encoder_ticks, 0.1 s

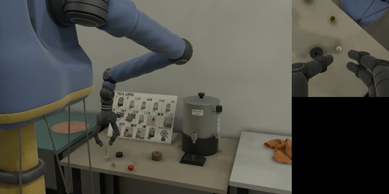R joints 70 13 -109 97 -69 -17 40, 559 74 97, -10 2 -100, -67 74 8, 30, tips 0 -27 176, 15 26 178, -15 25 178. Torso joints 921. Base. Camera -774 -906 779, 85 46 -26, 48 -88 -1
2844,2201,812,3152,1265,1856,2507,30,0,-27,176,15,26,178,-15,25,178,921,0,0,2048

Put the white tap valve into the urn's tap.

2833,2198,807,3136,1276,1850,2492,22,0,-23,176,15,22,178,-15,20,178,921,0,0,2048
